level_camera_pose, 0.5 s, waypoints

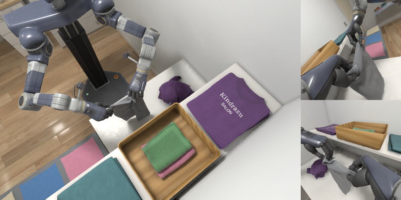R -213 891 317, 39 81 45, 78 -2 -63, 0, tips 16 43 123, 22 57 126, 4 56 125, -13 50 122, -28 53 109. L -87 898 394, -7 98 -19, 37 20 91, 2, tips 18 -40 123, 22 -58 125, 4 -57 125, -13 -53 120, -28 -53 109. Base. Camera 1286, 0 93 37, 100 0 0
R447723329539581545578498437000t500500500i500500500m500500500r500500500l500500500 L478725349493598481537520591002t500500500i500500500m500500500r500500500l500500500 B500500500

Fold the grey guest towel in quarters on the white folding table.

R445714329529593521577490437000t501515494i498487495m500495498 L477729349494598479529522593000t500483493i499511496m500506497
